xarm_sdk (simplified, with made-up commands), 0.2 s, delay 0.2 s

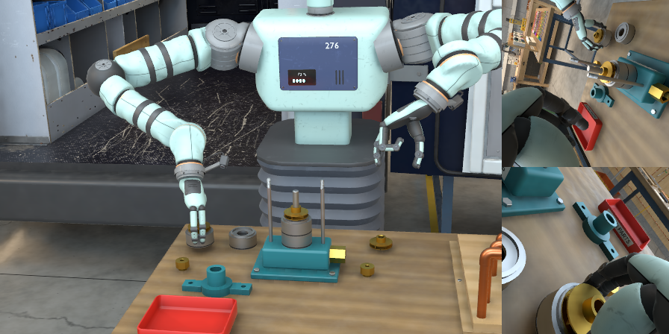R 436 -221 38, 0 0 -100, 97 26 0, 53, tips 13 6 105, 18 72 105, 3 72 105. L 532 190 238, 42 -4 -91, 9 100 0, 36, tips 12 -6 104, 13 -73 105, 5 -36 62. Base. Camera 1831 192 673, -93 -19 -32, -19 98 -4
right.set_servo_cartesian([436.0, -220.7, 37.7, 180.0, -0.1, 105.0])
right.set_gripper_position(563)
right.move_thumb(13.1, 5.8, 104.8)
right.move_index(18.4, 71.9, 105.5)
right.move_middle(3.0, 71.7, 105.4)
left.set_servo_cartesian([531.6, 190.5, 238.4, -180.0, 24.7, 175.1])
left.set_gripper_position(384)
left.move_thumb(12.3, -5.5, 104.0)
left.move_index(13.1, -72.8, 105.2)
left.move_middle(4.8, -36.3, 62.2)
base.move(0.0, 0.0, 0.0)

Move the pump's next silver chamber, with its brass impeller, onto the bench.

right.set_servo_cartesian([436.0, -220.8, 28.7, 180.0, 0.0, 105.0])
right.set_gripper_position(409)
right.move_thumb(13.2, 22.9, 103.8)
right.move_index(17.7, 61.8, 104.8)
right.move_middle(3.9, 64.2, 104.3)
left.set_servo_cartesian([531.5, 190.5, 238.5, -179.9, 24.7, 175.1])
left.set_gripper_position(381)
left.move_thumb(12.4, -5.6, 104.1)
left.move_index(13.1, -72.2, 105.1)
left.move_middle(4.8, -36.6, 61.8)
base.move(0.2, 0.0, 0.0)
